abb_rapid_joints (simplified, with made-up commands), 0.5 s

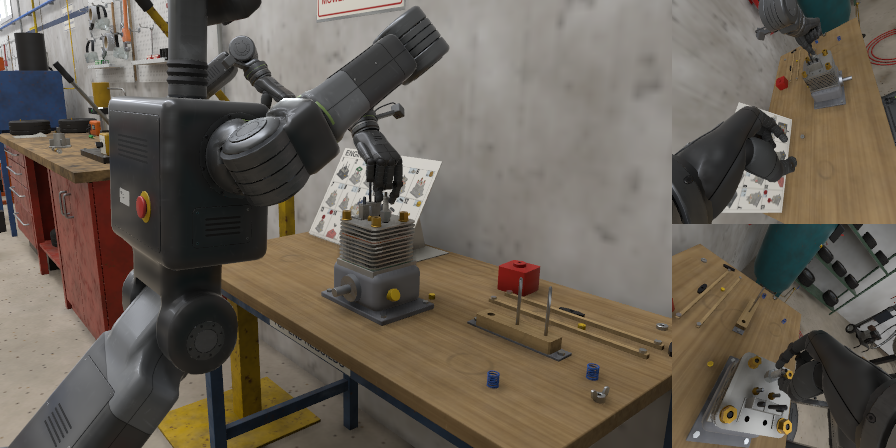R joints 125 0 -116 86 -61 107 -8, 419 -35 1001, 0 0 -100, -16 -99 0, 0, tips 8 36 123, 22 59 125, 6 45 63, -10 43 56, -22 42 51. L joints 86 74 -45 96 114 -96 -29, 409 365 1113, -1 -1 -100, -50 87 0, 15, tips 15 -26 124, 15 -68 125, 7 -43 74, -10 -40 66, -22 -39 60. Torso joints 251. Base. Camera -352 -892 1233, 58 78 -24, 80 -60 -1
T_ROB_R: MoveAbsJ [125.1,-0.2,-115.5,86.1,-60.5,106.7,-7.9], v10, fine, tool0;
T_ROB_R: g_MoveTo 0.4;
T_ROB_R: Set_thumb [8.1,36.4,122.7];
T_ROB_R: Set_index [22.2,58.8,125.0];
T_ROB_R: Set_middle [6.5,44.9,62.5];
T_ROB_R: Set_ring [-10.4,42.9,55.7];
T_ROB_R: Set_little [-21.8,42.2,50.6];
T_ROB_L: MoveAbsJ [86.3,73.6,-45.3,96.1,113.8,-95.9,-29.4], v10, fine, tool0;
T_ROB_L: g_MoveTo 14.6;
T_ROB_L: Set_thumb [15.3,-26.0,124.0];
T_ROB_L: Set_index [15.3,-67.8,125.2];
T_ROB_L: Set_middle [6.5,-43.4,74.0];
T_ROB_L: Set_ring [-9.8,-40.3,66.0];
T_ROB_L: Set_little [-21.7,-38.9,59.9];
Set_torso [251.2];
Set_base [0.0,0.0,0.0];

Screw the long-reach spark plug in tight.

T_ROB_R: MoveAbsJ [128.4,11.5,-110.3,112.6,-90.5,91.6,-47.7], v300, fine, tool0;
T_ROB_R: g_MoveTo 7.6;
T_ROB_R: Set_thumb [14.0,30.4,124.7];
T_ROB_R: Set_index [19.1,62.7,125.5];
T_ROB_R: Set_middle [6.5,44.1,70.0];
T_ROB_R: Set_ring [-10.3,40.9,61.2];
T_ROB_R: Set_little [-21.2,39.1,56.9];
T_ROB_L: MoveAbsJ [86.4,73.4,-45.3,96.0,113.7,-96.0,-29.3], v10, fine, tool0;
T_ROB_L: g_MoveTo 14.4;
T_ROB_L: Set_thumb [15.6,-26.2,124.0];
T_ROB_L: Set_index [15.3,-67.6,125.1];
T_ROB_L: Set_middle [6.5,-43.5,74.2];
T_ROB_L: Set_ring [-9.8,-40.3,65.5];
T_ROB_L: Set_little [-21.5,-38.9,60.0];
Set_base [-0.1,-0.2,0.0];
